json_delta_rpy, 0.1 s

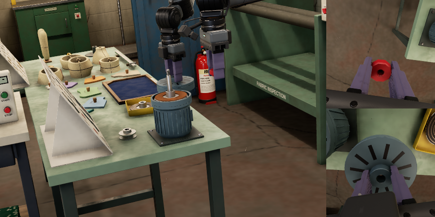R 161 -126 154, 0 0 -100, 0 -100 0, 37. L 261 257 255, 0 -1 -100, -29 -96 0, 32. Base. Camera 1122 1438 644, -47 -82 -31, -84 53 -11

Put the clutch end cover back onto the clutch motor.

{"right": {"position": {"x": 5.3, "y": 6.9, "z": 18.8}, "grip": 0.00}, "left": {"grip": 0.00}}
